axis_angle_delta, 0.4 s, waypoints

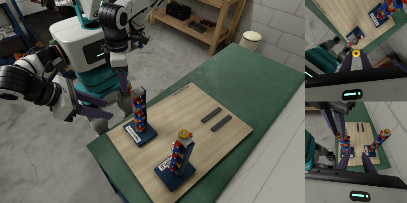R 460 -189 370, 17 64 -74, 97 -26 0, 47. L 397 -72 359, 0 0 -100, 84 -55 0, 30. Base. Camera 832 -311 835, -49 43 -76, 66 76 1

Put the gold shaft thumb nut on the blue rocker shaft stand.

right position: 0.0 0.0 0.0
left position: 0.8 1.2 -0.1; rotation: -0.32 -0.39 -0.87 0.1; gripper: 0.0
base: 0.0 0.0 0.0
